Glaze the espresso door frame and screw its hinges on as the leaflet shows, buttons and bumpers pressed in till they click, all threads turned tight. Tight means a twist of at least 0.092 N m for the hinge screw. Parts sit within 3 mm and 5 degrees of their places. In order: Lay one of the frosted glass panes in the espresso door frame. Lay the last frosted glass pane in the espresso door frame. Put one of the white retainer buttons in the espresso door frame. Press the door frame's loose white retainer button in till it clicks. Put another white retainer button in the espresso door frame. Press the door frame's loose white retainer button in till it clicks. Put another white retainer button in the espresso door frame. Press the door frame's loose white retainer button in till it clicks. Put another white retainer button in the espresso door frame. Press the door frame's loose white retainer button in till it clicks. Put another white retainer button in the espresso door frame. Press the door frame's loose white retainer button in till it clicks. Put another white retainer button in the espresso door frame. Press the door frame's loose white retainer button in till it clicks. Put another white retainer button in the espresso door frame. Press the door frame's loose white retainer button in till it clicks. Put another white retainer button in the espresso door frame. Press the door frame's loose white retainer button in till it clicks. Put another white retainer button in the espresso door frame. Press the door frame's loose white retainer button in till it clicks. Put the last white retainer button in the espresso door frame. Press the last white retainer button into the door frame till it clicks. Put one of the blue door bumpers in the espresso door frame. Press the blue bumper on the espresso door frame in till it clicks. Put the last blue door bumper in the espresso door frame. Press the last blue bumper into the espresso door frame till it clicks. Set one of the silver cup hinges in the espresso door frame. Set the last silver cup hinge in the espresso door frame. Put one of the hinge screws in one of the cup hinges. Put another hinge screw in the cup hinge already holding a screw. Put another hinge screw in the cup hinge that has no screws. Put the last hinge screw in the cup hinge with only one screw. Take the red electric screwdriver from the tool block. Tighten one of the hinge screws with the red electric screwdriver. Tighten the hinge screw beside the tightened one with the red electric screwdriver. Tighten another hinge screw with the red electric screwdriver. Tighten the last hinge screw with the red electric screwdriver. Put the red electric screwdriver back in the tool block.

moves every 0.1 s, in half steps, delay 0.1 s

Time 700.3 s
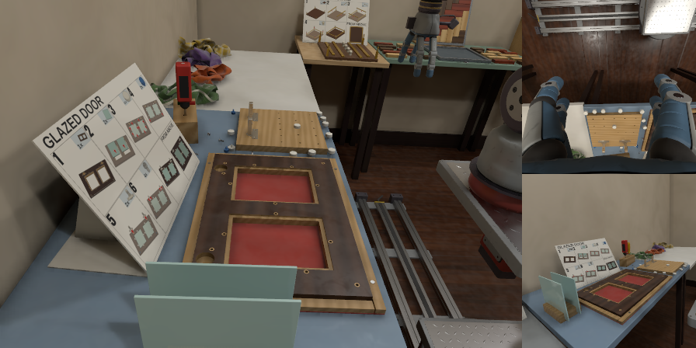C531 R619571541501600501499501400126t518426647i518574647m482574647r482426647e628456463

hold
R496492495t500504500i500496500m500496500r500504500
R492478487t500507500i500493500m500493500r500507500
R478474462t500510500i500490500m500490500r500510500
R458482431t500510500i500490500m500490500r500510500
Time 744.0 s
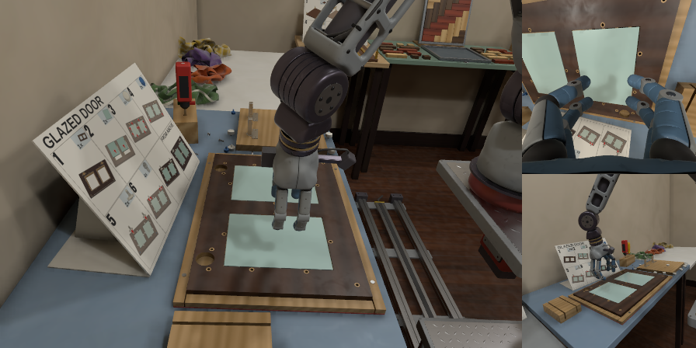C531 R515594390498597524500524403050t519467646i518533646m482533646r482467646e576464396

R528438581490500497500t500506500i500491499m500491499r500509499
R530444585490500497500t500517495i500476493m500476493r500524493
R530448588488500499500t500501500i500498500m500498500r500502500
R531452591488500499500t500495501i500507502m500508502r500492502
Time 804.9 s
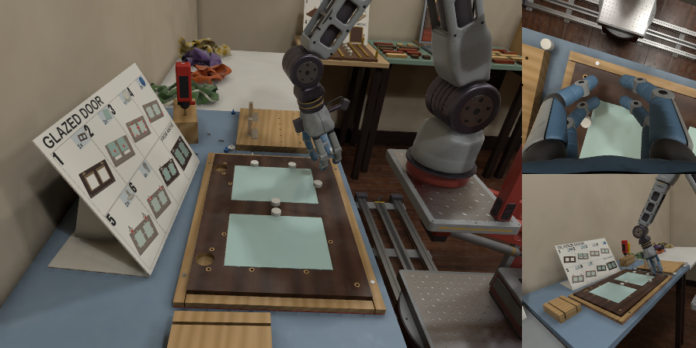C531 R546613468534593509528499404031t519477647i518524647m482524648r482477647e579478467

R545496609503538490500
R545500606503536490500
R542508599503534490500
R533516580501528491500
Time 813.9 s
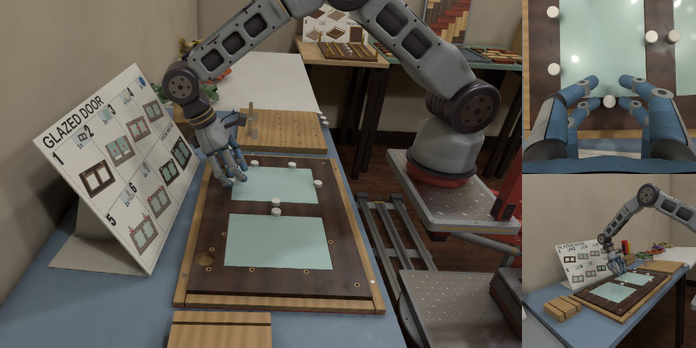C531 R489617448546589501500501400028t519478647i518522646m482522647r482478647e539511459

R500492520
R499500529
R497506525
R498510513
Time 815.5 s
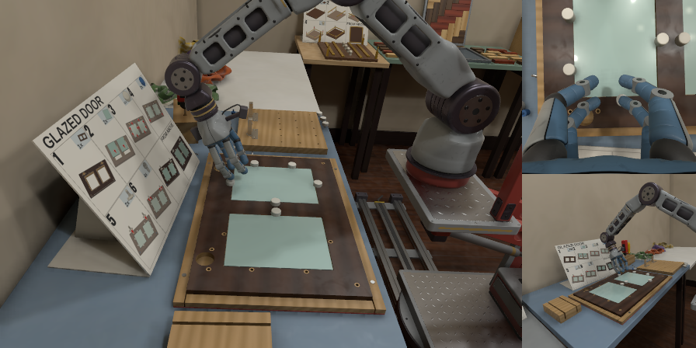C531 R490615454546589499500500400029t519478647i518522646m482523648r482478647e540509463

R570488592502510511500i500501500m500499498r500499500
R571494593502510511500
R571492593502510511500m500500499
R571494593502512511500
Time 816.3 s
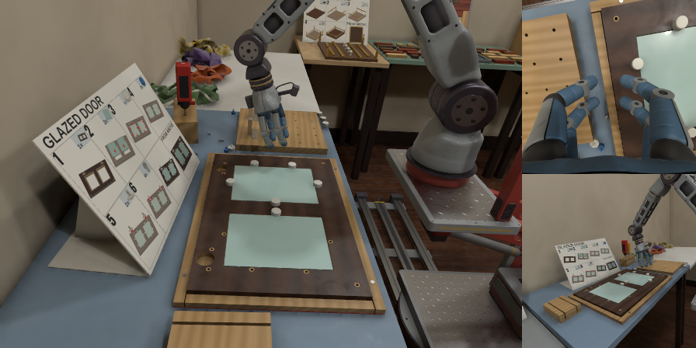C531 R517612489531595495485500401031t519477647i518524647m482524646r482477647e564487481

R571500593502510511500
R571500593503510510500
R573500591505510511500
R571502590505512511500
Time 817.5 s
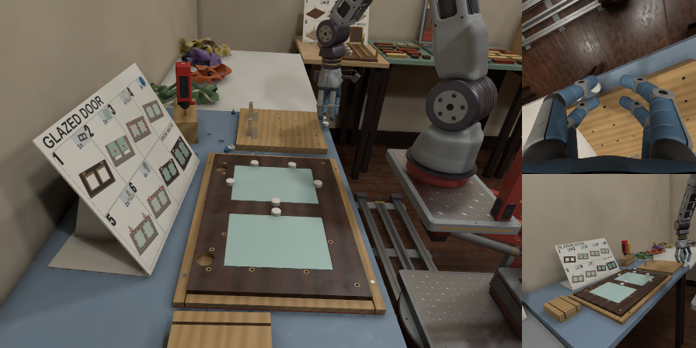C531 R561615545507600496463499407031t519477647i518524647m482524646r482477647e594477505

R506516509
hold
hold
hold
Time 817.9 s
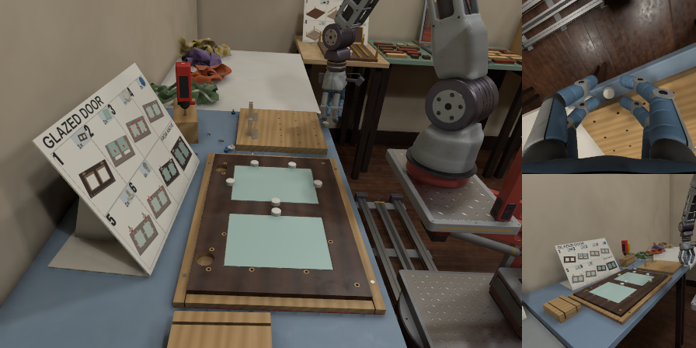C531 R564618548506600497461500408031t519477647i518524647m482524646r482477647e594478508

R500516500
R500530500503498500500
R503534500
R501526498
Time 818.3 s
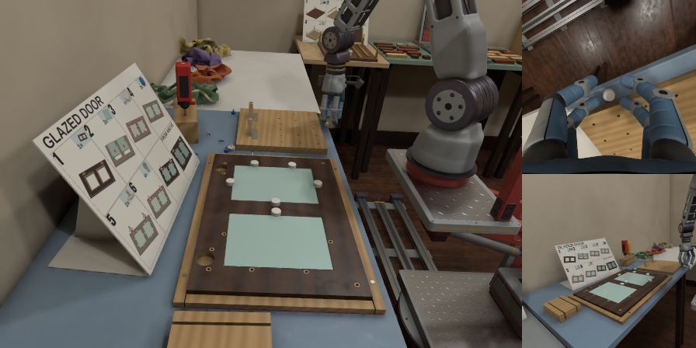C531 R564621549506600498462500408031t519477647i518524647m482524646r482477647e593480509

R500518500
hold
hold
Rt500502500i500498500m500499500r500502500
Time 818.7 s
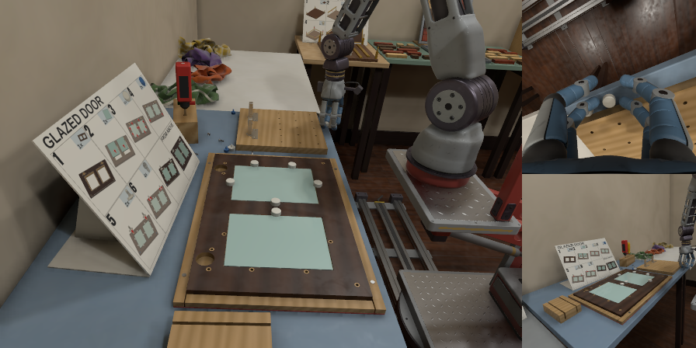C531 R564625548506600499462501407031t519477647i518524647m482524646r482477647e591481512

Rt500506500i500495500m500495500r500505500
Rr500505500
Rt500506500i500495500m500495500r500505500
Rt500504500i500495500m500495500r500505500
Rm500495500r500504500
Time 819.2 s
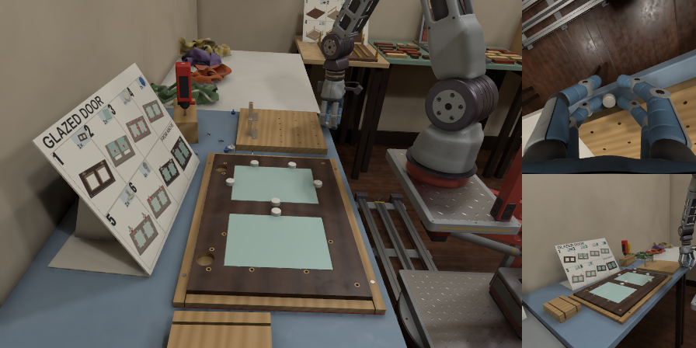C531 R564625548506600499462501407020t519483647i518519647m482519646r482481647e591481512

Rt500504498i500495498m500495498r500506498
Rt500506497i500492496m500491496r500510496
Rt500499500i500499500m500497500r500503499
Rt500498502
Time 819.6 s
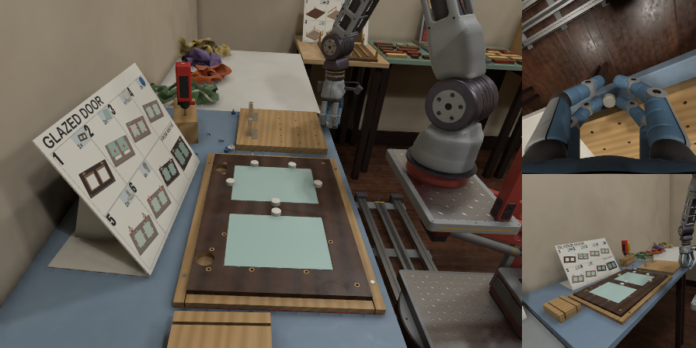C531 R564625548506600499462501407009t519488645i518513645m482517646r482484647e591481512

Rt500497502m500496501r500503500
hold
Rm500495499
R501498498m500495498r500504499
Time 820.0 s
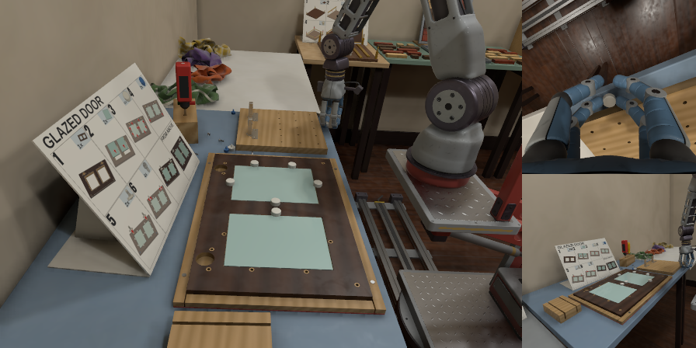C531 R564625548506600499462501407012t519486647i518514646m482517648r482483647e591481512

R501486496m500494498r500505499
R499470487502500501500
R494466454m500494498r500506498
R489470419500498500500r500507498
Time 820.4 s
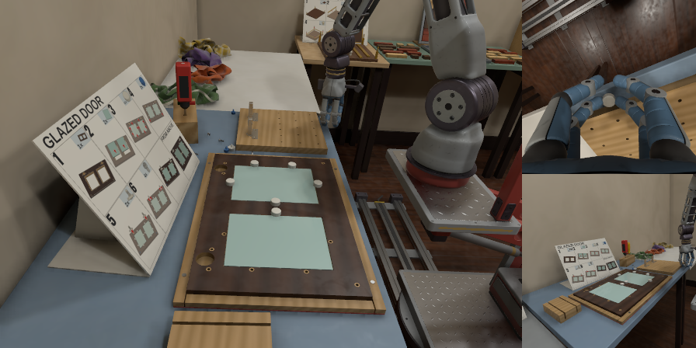C531 R564622547505600499462501407012t519486647i518514646m482516648r482483648e593479509

R486476396500494500500
R487480390498492499500m500493497r500507497
R486484389497490498500r500508497
R486486389497488498500
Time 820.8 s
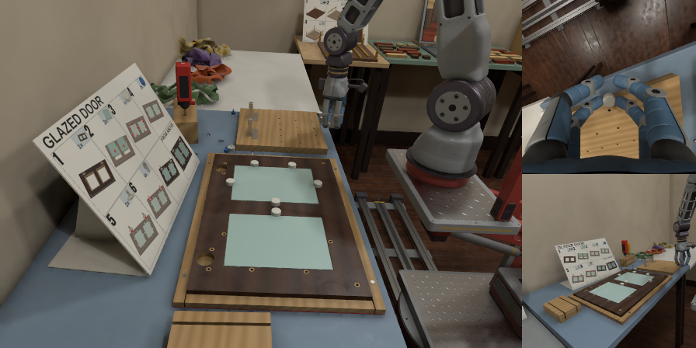C531 R561616528506600500465502406012t519486647i518514646m482516647r482483648e596474495

R486488389497484498500r500508497
R486488389497482498500m500492497
R486490389497480498500r500509497
R484490388498480499500m500491497
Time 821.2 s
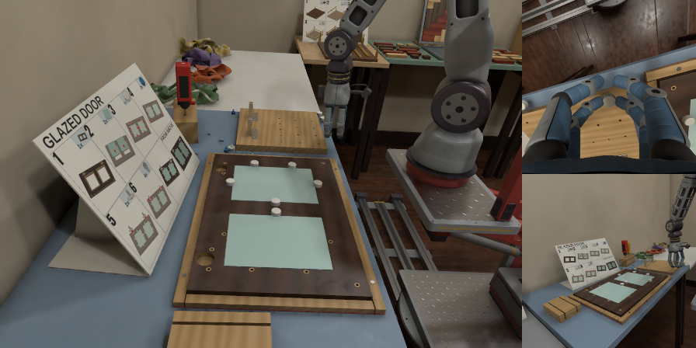C531 R558614505508600500475502403012t519486647i518514646m482516647r482484647e598472484

R484492388498478499500
R484492388498478499500r500509497
R486492389497476500500r500510497
R484492388497476500500m500490497
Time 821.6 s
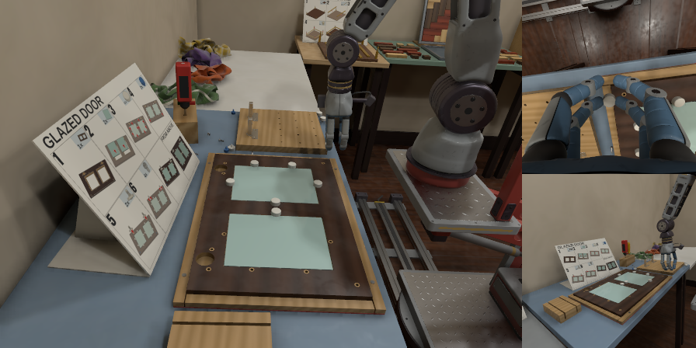C531 R554612482509600501490502401012t519486647i518514646m482516647r482484647e600470475

R484494388497478500500r500510496
R483496387497480500500
R484496388497482500500m500489496r500511496
R483496387496484502500
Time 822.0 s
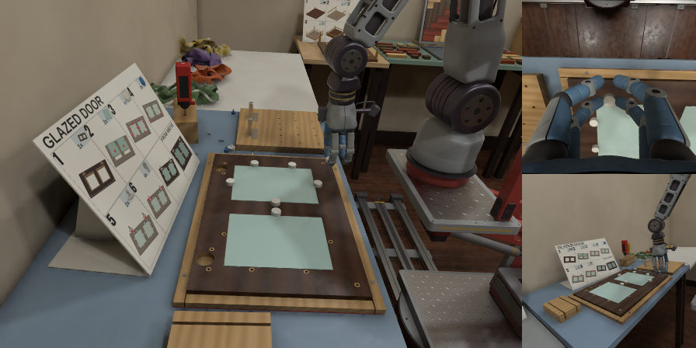C531 R551610459508600502506502400012t519486647i518514646m482516647r482484647e599471467

R484496388498486503500r500511496
R483498387498488503500m500488496
R484500385496490502500
R484500385496492502500
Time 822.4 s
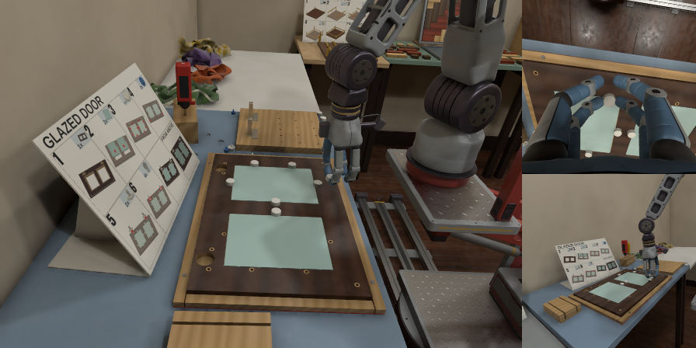C531 R548610436506600503516502401012t519486647i518514646m482516647r482484647e596472459

R484502388496494502500m500487496r500512496
R483506390m500487495
R484510395
R487516405
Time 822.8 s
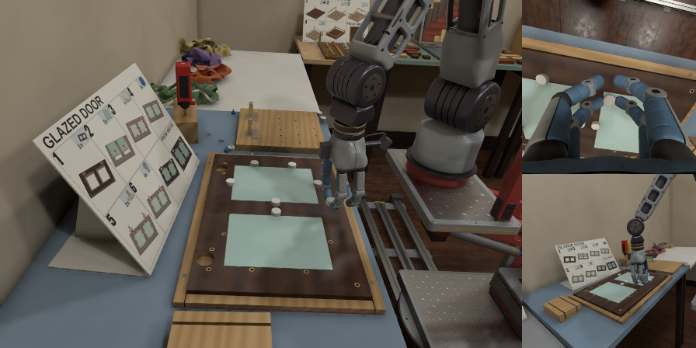C531 R545610413505600501521500402012t519486647i518514646m482516647r482484647e591476448

R491522437498500499500m500487495r500513495
R494524467
R497516490498502499500
R500506497r500514495
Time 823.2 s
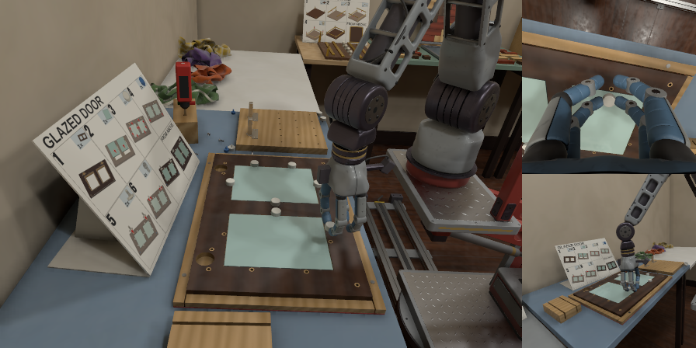C531 R542614399505600501521500402012t519486647i518514646m482516647r482484647e586480439

Rm500486494
Rr500514494
hold
R504506501r500515494
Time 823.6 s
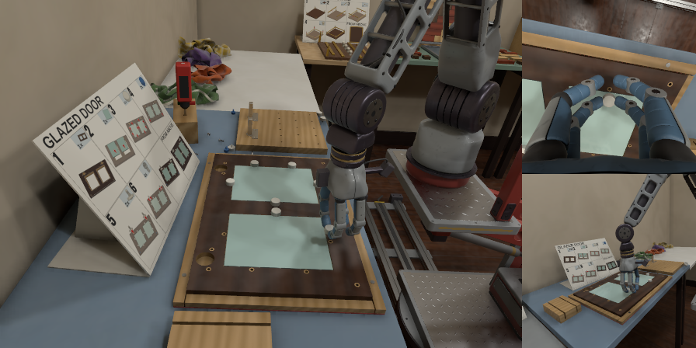C531 R542615399506600501520500402012t519486647i518514646m482515647r482484647e585481438

R509512501
R509516501r500515494
R503516500m500485494
R501514498r500516494
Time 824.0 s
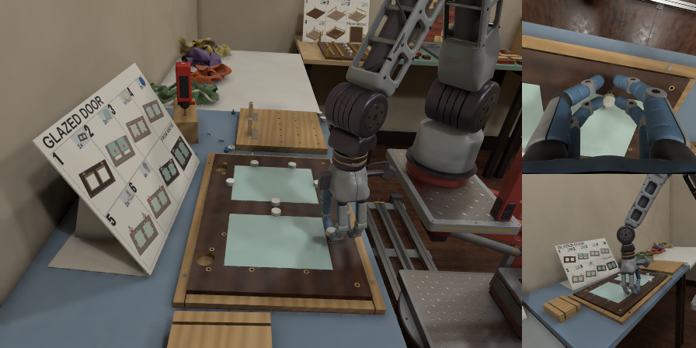C531 R544617399506600501520500402012t519486647i518514646m482516647r482484647e585481438

R501512498
R500508500
R500506500
R500506500
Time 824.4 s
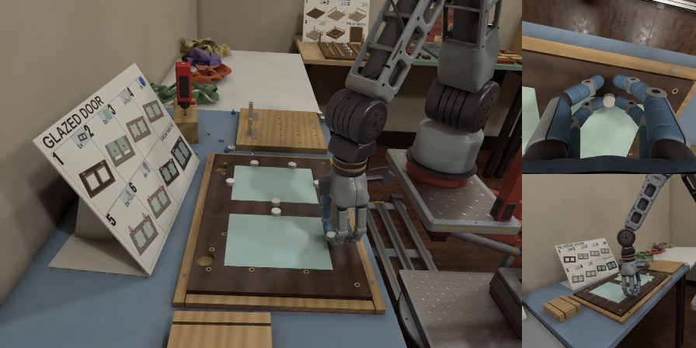C531 R544619399506600501520500402012t519486647i518514646m482516647r482484647e584482436

R500506500r500517494
R500504500m500484494
Rr500517493
hold
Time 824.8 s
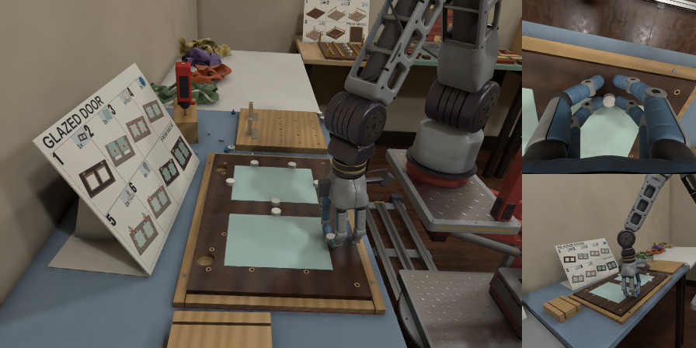C531 R544620399506600501520499402012t519486647i518514646m482516647r482484647e583483436

hold
Rt500498500i500503500m500486494r500515493
Rt500494500i500506501m500490495r500511494
Rt500492500i500508501m500492495r500508495
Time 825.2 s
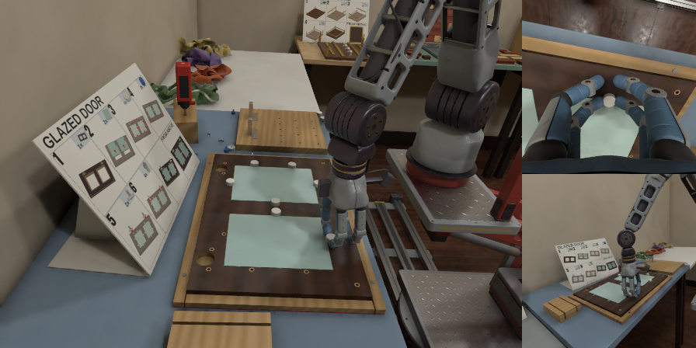C531 R544620399506600501520499402013t519486647i518514646m482516647r482485647e583483436

Rt500494500i500506500m500493495r500507495
Rm500494496r500506496
Rm500495497r500505497
Rm500496498r500504498
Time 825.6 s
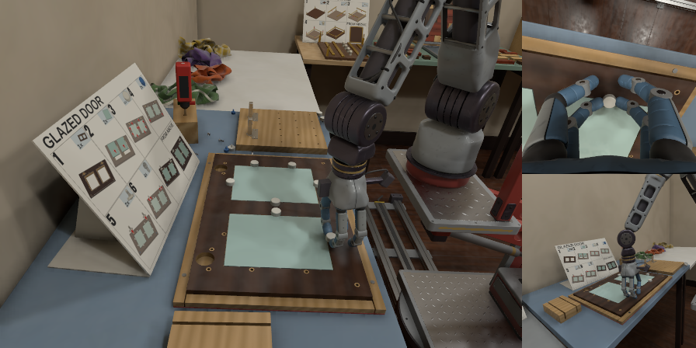C531 R544620399506600501520499402028t519478647i518522647m482517645r482484644e583483436

Rm500497498r500503498
Rm500498499r500502499
Rm500499500r500501500
Rm500499500r500500501
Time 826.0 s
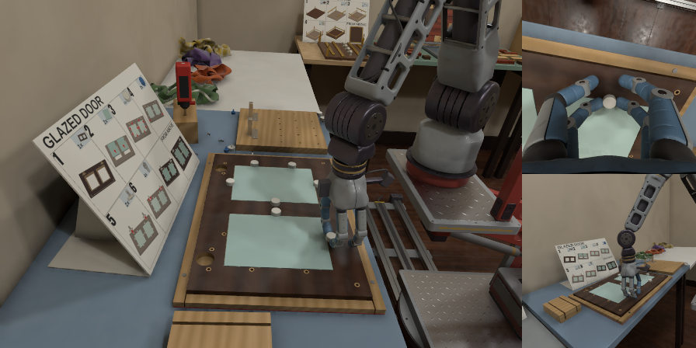C531 R544620399506600501520499402028t519478647i518522646m482517644r482484644e583483436

Rm500500501r500499501
Rm500501501r500498501
Rr500498501
Rm500503501r500497501
